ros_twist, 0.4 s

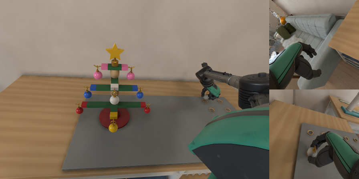R 287 -848 57, 17 -24 -96, -82 -58 0, 27, tips 15 24 125, 23 67 125, 6 66 126, -9 41 60, -21 40 54. L 520 363 185, 0 1 -100, -88 -47 0, 48, tips 15 -15 124, 24 -78 125, 6 -78 125, -10 -40 66, -21 -39 60. Base. Head -40 30. Camera 138 -59 524, 58 -56 -59, -64 -77 10

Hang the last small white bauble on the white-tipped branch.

right_twist: {linear: {x: 0.089, y: 0.121, z: 0.079}, angular: {x: -0.01, y: 0.03, z: 0.83}}
right_gripper: {position: 0.012}
right_thumb: {thumb_x: 0.000, thumb_y: 0.003, thumb_z: -0.001}
right_index: {index_x: 0.001, index_y: -0.004, index_z: -0.001}
right_middle: {middle_x: 0.000, middle_y: -0.003, middle_z: -0.002}
right_ring: {ring_x: -0.002, ring_y: 0.002, ring_z: -0.005}
right_little: {little_x: -0.001, little_y: 0.003, little_z: -0.002}
left_twist: {linear: {x: 0.000, y: 0.000, z: 0.000}, angular: {x: 0.00, y: 0.00, z: 0.00}}
left_gripper: {position: 0.048}
left_thumb: {thumb_x: 0.000, thumb_y: 0.000, thumb_z: 0.000}
left_index: {index_x: 0.000, index_y: 0.000, index_z: 0.000}
left_middle: {middle_x: 0.000, middle_y: 0.000, middle_z: 0.000}
left_ring: {ring_x: 0.000, ring_y: 0.000, ring_z: 0.000}
left_little: {little_x: 0.000, little_y: 0.000, little_z: 0.000}
cmd_vel: {linear: {x: 0.000, y: 0.000}, angular: {z: 0.000}}
head: {pan: 0.00, tilt: 0.00}
